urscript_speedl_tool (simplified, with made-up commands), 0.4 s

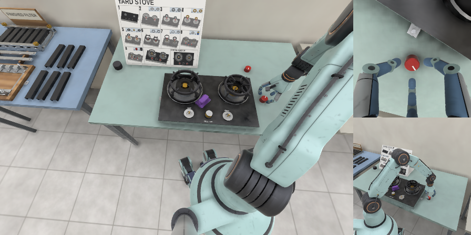R 510 620 411, 0 100 0, 10 0 100, 56, tips 0 -35 147, 31 18 147, -31 18 147. Base. Head -17 66. Camera 664, 0 91 41, 100 0 0

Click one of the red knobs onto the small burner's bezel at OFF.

speedl(in_tool([0.001, -0.001, 0.051, 0.00, 0.00, 0.00]), a=5)
rq_move(154)
set_thumb([0.000, 0.000, 0.000])
set_index([0.000, 0.000, 0.000])
set_middle([0.000, 0.000, 0.000])
set_base([0.000, 0.000, 0.000])
set_head([0.00, 0.00])
